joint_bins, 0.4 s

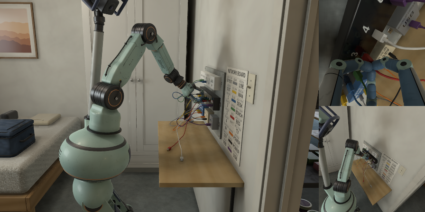R joints -32 26 107 -88 40 -57, 575 194 1032, 73 -25 -63, -59 22 -77, 0, tips 0 -7 130, 8 3 133, -8 3 133. Torso joints 285. Base. Camera -120 -1138 1344, 29 93 -23, 96 -30 1

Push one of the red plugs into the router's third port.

130 130 124 129 126 124 3 128 128 128 128 128 128 128 128 128 128 128 128 128
